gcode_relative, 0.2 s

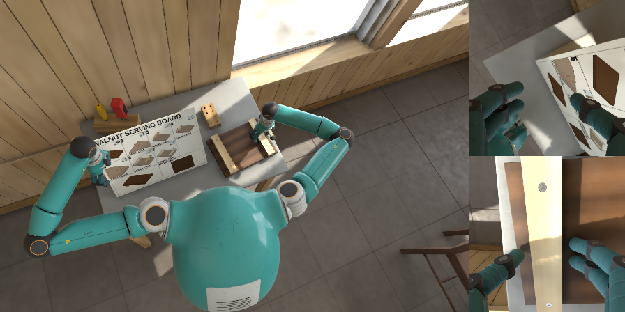R 462 -242 44, 0 -1 -100, -35 94 -1, 53, tips 0 -36 145, 12 34 146, -12 34 147. L 282 409 237, 1 0 -100, 97 -23 1, 54, tips 0 36 145, 12 -35 147, -12 -35 147. Base. Camera -142 99 1359, 36 -14 -92, -14 -99 9

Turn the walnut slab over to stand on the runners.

T1 G91 G1 X0.0 Y0.0 Z0.0 A0.0 B0.0 C0.0 S43.5
T1 M100 (thumb) 0.0 5.3 0.0
T1 M100 (index) 0.0 -3.5 -0.2
T1 M100 (middle) 0.0 -4.6 0.2
T2 G91 G1 X0.0 Y0.0 Z0.0 A0.0 B0.0 C0.0 S53.8
